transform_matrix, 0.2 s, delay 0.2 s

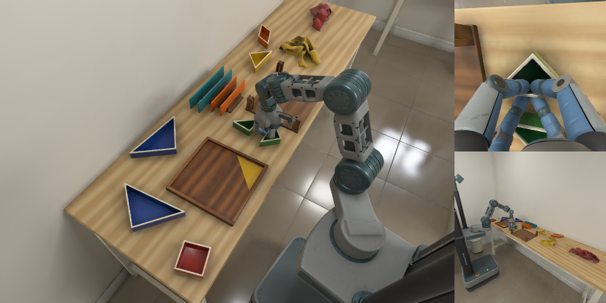R 536 -189 39, -4 -15 -99, 60 78 -14, 10, tips 0 -14 157, 14 0 158, 0 15 157, -15 0 158. Base. Camera 163 541 963, 38 -47 -80, -76 -65 2
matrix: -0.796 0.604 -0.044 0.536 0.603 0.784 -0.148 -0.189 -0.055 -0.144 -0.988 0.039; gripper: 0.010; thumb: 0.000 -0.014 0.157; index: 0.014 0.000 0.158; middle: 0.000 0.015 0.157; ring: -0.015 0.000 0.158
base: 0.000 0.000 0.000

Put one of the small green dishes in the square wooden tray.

matrix: -0.796 0.604 -0.044 0.536 0.603 0.784 -0.148 -0.189 -0.055 -0.144 -0.988 0.043; gripper: 0.000; thumb: 0.000 0.007 0.144; index: -0.018 0.000 0.135; middle: 0.000 -0.018 0.135; ring: 0.016 0.000 0.135
